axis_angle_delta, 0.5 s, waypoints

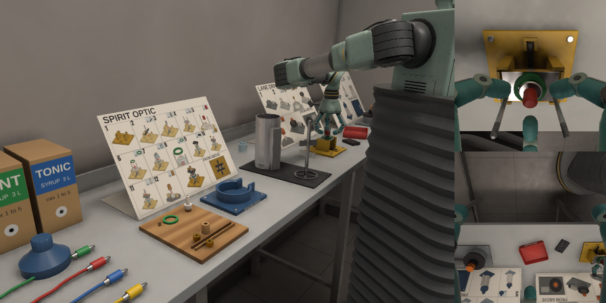R 394 -383 371, 0 0 -100, 0 100 0, 142, tips 0 -82 147, 71 41 147, -71 41 147. L 482 60 80, 0 0 -100, 87 -49 0, 46, tips 0 31 133, 27 -16 133, -27 -15 133. Base. Camera -671 910 458, 90 -31 -32, -33 -94 -1

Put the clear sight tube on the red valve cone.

right position: 0.0 0.0 0.0
left position: 0.0 1.1 8.4; rotation: -0.05 0.95 -0.31 0.1; thumb: 0.0 0.0 0.0; index: 0.0 0.0 0.0; middle: 0.0 0.0 0.0
base: 0.0 0.0 0.0
